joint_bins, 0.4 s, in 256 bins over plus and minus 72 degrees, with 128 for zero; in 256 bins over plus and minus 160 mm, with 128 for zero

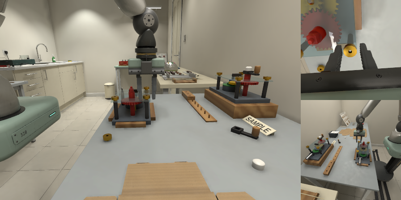R joints -14 23 -2 118 1 39 -76, 469 100 899, 0 0 -100, 100 -3 0, 34. Torso joints 492. Base. Camera 451 -409 1029, 5 96 -28, 100 -6 -1

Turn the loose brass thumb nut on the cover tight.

147 129 150 128 114 128 50 78 128 128 128 128
